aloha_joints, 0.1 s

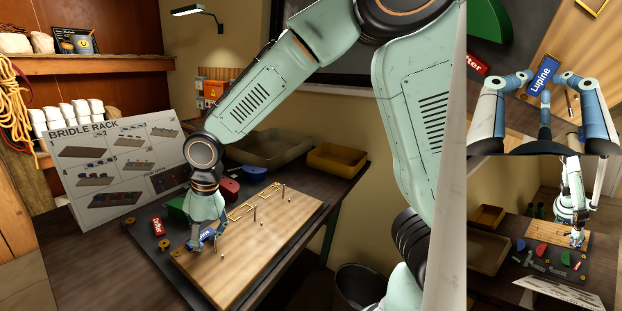R joints -37 8 120 -14 38 -145, 328 242 44, 10 4 -99, -97 -20 -10, 33, tips 0 -29 147, 18 13 144, -19 14 144. Torso joints 132. Base. Camera -48 410 446, 75 -52 -41, -56 -83 0
[-0.644, 0.140, 2.090, -0.243, 0.657, -2.535, 0.23, 0.000, -0.029, 0.147, 0.018, 0.013, 0.144, -0.019, 0.014, 0.144, 0.132, 0.000, 0.000, 0.000]

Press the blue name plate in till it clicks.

[-0.641, 0.144, 2.070, -0.223, 0.689, -2.556, 0.24, 0.000, -0.029, 0.146, 0.018, 0.013, 0.144, -0.018, 0.013, 0.144, 0.132, 0.000, 0.000, 0.000]
